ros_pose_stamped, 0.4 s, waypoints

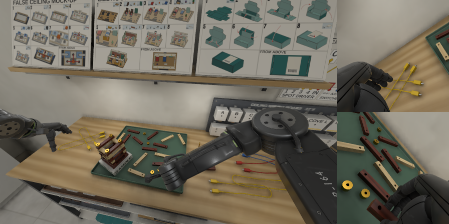R 408 59 64, 0 0 -100, 98 18 0, 11, tips 13 27 104, 19 51 105, 5 51 105, -8 33 49, -18 33 44. L 401 521 203, 0 0 -100, -97 -26 0, 81, tips 13 10 103, 18 -89 104, 3 -90 105, -11 -90 102, -24 -88 86. Base. Head 9 34. Camera 140 17 578, 82 12 -56, 15 -99 0
right_pose: {position: {x: 0.4075, y: 0.0587, z: 0.0637}, orientation: {x: 0.642, y: 0.767, z: 0.000, w: 0.002}}
right_gripper: {position: 0.0109}
right_thumb: {thumb_x: 0.0128, thumb_y: 0.0273, thumb_z: 0.1037}
right_index: {index_x: 0.0192, index_y: 0.0509, index_z: 0.1052}
right_middle: {middle_x: 0.0046, middle_y: 0.0508, middle_z: 0.1049}
right_ring: {ring_x: -0.0081, ring_y: 0.0332, ring_z: 0.0489}
right_little: {little_x: -0.0180, little_y: 0.0334, little_z: 0.0441}
left_pose: {position: {x: 0.4014, y: 0.5209, z: 0.2028}, orientation: {x: -0.793, y: 0.610, z: -0.001, w: 0.000}}
left_gripper: {position: 0.0806}
left_thumb: {thumb_x: 0.0127, thumb_y: 0.0104, thumb_z: 0.1033}
left_index: {index_x: 0.0177, index_y: -0.0890, index_z: 0.1042}
left_middle: {middle_x: 0.0033, middle_y: -0.0895, middle_z: 0.1052}
left_ring: {ring_x: -0.0105, ring_y: -0.0901, ring_z: 0.1021}
left_little: {little_x: -0.0236, little_y: -0.0879, little_z: 0.0857}
base: {forward: 0.0000, left: 0.0000, turn_left: 0.000}
head: {pan: 0.150, tilt: 0.597}

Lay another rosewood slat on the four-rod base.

right_pose: {position: {x: 0.4473, y: -0.0247, z: 0.1317}, orientation: {x: 0.653, y: 0.758, z: 0.000, w: 0.001}}
right_gripper: {position: 0.0000}
right_thumb: {thumb_x: 0.0147, thumb_y: 0.0439, thumb_z: 0.0973}
right_index: {index_x: 0.0179, index_y: 0.0411, index_z: 0.1019}
right_middle: {middle_x: 0.0044, middle_y: 0.0429, middle_z: 0.1016}
right_ring: {ring_x: -0.0081, ring_y: 0.0342, ring_z: 0.0482}
right_little: {little_x: -0.0180, little_y: 0.0344, little_z: 0.0434}
left_pose: {position: {x: 0.4014, y: 0.5203, z: 0.2032}, orientation: {x: -0.793, y: 0.610, z: -0.001, w: 0.001}}
left_thumb: {thumb_x: 0.0126, thumb_y: 0.0103, thumb_z: 0.1033}
base: {forward: -0.0001, left: -0.0001, turn_left: 0.000}
